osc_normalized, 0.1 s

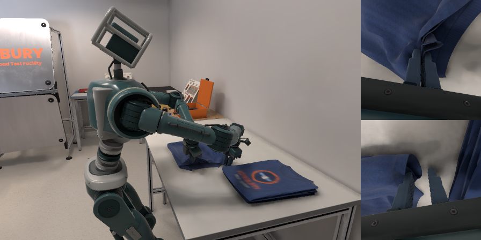R 538 -65 20, -4 26 -97, 11 -96 -26, 23. L 367 3 41, 17 40 -90, 15 -91 -38, 4. Base. Camera -84 -996 581, 35 89 -28, 93 -36 -1

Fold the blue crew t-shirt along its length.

[0.000, 0.000, 0.000, 0.000, 0.000, 0.000, 0.62, 0.000, 0.000, 0.000, 0.000, 0.000, 0.000, 1.00, 0.000, 0.000, 0.000]
